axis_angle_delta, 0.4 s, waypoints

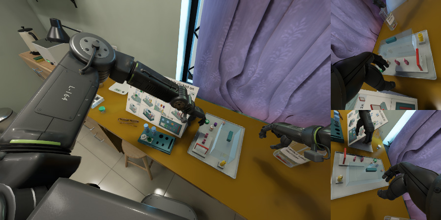R 420 -302 964, 0 0 -100, 88 48 0, 31, tips 12 18 104, 20 61 105, 6 61 105, -8 34 55, -18 32 50. L 490 -41 884, -1 2 -100, -38 92 2, 40, tips 13 -13 104, 20 -66 105, 5 -65 105, -8 -34 56, -18 -33 50. Base. Head 14 49. Camera 129 18 1370, 64 17 -75, 25 -97 0

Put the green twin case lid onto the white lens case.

right position: 0.0 0.0 0.0; gripper: 3.0; thumb: 0.0 -0.1 0.0; middle: 0.0 0.0 0.0; ring: 0.0 0.0 0.0; little: 0.1 0.0 -0.1
left position: 10.8 -7.4 -0.8; rotation: -0.03 -0.03 1.00 33.8; thumb: 0.0 0.0 0.0; index: 0.0 0.0 0.0; middle: 0.0 0.0 0.0; ring: 0.0 0.0 0.0; little: 0.0 0.0 -0.1
base: 0.0 0.0 0.0
head: -0.2 0.0
